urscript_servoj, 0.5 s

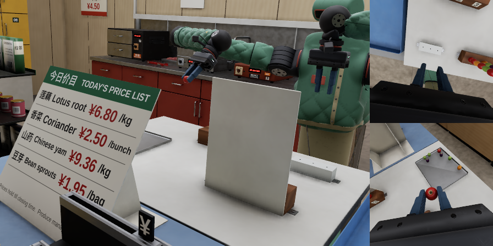R joints 125 74 -115 129 57 -85 -96, 698 -455 257, 62 -36 -70, -50 -87 0, 29. L joints 107 34 -90 101 -74 96 -121, 745 58 290, 0 0 -100, -16 -99 0, 28. Torso joints 611. Base. Camera 1923 207 476, -84 -46 -28, -49 87 5
servoj([2.1801, 1.2911, -2.0085, 2.2453, 0.9932, -1.4907, -1.6714]) # right
rq_move(189) # right
servoj([1.8728, 0.5854, -1.5754, 1.7709, -1.2985, 1.6722, -2.1073]) # left
rq_move(191) # left
set_torso([0.611])
set_base([0.000, 0.000, 0.0000])

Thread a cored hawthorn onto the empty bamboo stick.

servoj([2.2320, 1.3167, -1.9485, 2.3813, 1.1219, -1.3701, -1.8759]) # right
rq_move(197) # right
servoj([1.8720, 0.5846, -1.5760, 1.7695, -1.2993, 1.6720, -2.1079]) # left
set_base([0.000, 0.000, 0.0002])
